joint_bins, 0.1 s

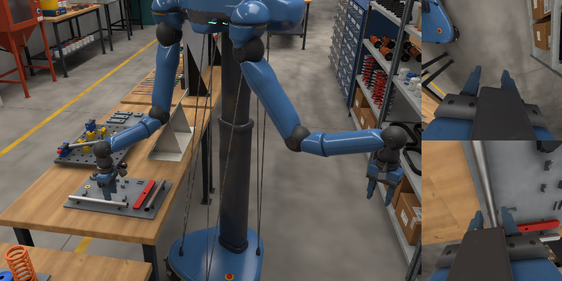R joints -3 10 80 0 -90 63, 495 -190 83, 0 0 -100, -86 -51 0, 43. L joints 95 32 83 0 -114 85, 37 746 285, 0 1 -100, 0 100 1, 47. Torso joints 832. Base. Camera 1098 996 1028, -63 -61 -48, -68 73 -2

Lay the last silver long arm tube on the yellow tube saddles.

135 135 115 128 134 121 116 128 128 128 128 128 128 128 128 128 128 128
